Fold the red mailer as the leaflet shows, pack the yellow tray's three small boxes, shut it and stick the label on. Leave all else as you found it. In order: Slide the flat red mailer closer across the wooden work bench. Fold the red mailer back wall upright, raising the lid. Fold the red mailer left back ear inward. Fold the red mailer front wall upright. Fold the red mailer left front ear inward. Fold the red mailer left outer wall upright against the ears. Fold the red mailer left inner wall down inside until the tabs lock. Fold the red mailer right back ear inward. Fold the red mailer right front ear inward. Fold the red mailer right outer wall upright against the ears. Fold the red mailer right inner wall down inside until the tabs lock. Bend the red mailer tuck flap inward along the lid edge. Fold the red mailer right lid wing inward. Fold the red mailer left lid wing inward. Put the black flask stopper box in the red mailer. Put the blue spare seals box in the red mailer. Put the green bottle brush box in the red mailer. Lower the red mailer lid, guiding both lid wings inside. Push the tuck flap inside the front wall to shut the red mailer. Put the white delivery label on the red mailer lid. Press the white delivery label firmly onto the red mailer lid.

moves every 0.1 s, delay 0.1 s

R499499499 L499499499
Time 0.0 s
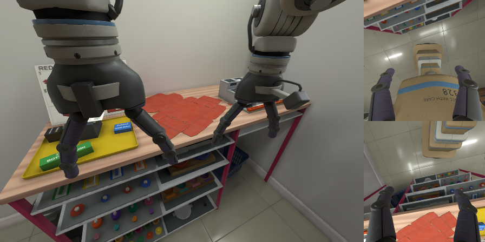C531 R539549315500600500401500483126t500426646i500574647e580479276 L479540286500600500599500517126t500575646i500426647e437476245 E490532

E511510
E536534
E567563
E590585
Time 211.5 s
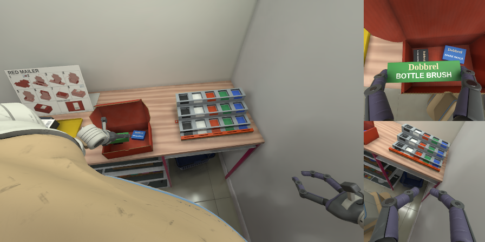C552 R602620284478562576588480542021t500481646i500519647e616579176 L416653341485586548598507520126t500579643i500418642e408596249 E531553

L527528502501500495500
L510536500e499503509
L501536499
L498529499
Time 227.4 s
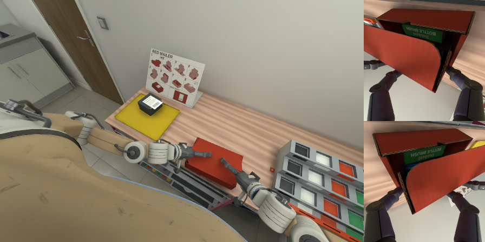C552 R555646302486564575419449529090t500446646i500553646e612586216 L521646320569564532429552548090t500553646i500447646e417589312 E531553

Rt500502500i500497501 L489463508487498495500i500500501e482467522
L496468503484497495500t500501500i500499500
L500469500482496496500
L501471499481496497500t500501499
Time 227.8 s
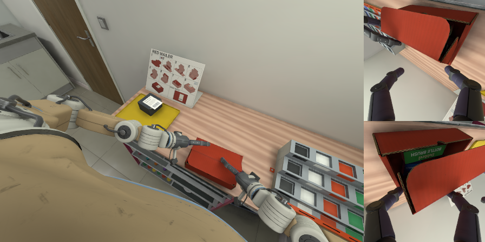C552 R555646302486564576419449529090t500446646i500553647e612586216 L518632322573565523432565534088t500553647i500448647e411578320 E531553

L503475497480496499500
L505482496481496501500
L508491493481495502500
L511500490482494503500
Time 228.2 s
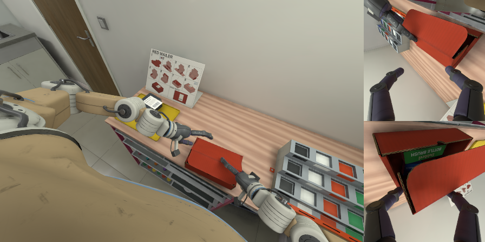C552 R555646302486564576419448529090t500446646i500553647e612586216 L520623321573568509431572511090t500553646i500447647e412570327 E531553

L513505488482494504500
L514507488482494505500
L514508488483494505500
Ri500498500 L513508487483493506500
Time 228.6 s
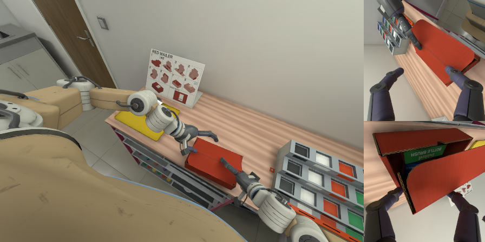C552 R555646302486564576419448529090t500446646i500553647e612586216 L525626316568573497427567486090t500554646i500447647e421570330 E531553

L512507487484493507500
L512507488485493508500
L513507489485493509500
L513507489484492509500e530499504
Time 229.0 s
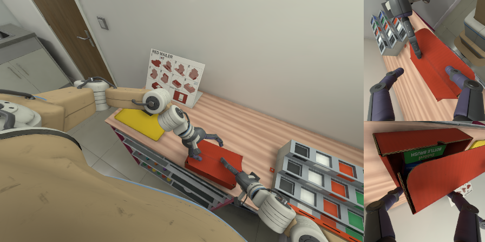C552 R555646302486564576419448529090t500446646i500553647e611586216 L530630311561578486424553464090t500554646i500447647e432572332 E531553

L512506489485492509500
Ri500497500 L511507489486492510500
L511507489486492511500
L511507489487492511500
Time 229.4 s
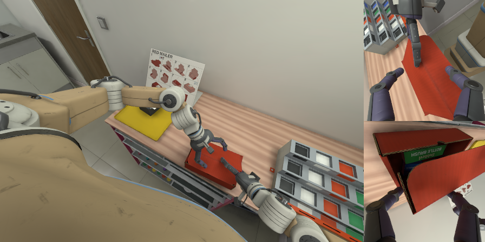C552 R555646302486564575419448529090t500447646i500553647e611586216 L534633307554581477423536447090t500554646i500447647e444572332 E531553

L511506490488492511500
L511506490488492512500
L512507490488492512500
L512509490489492511500
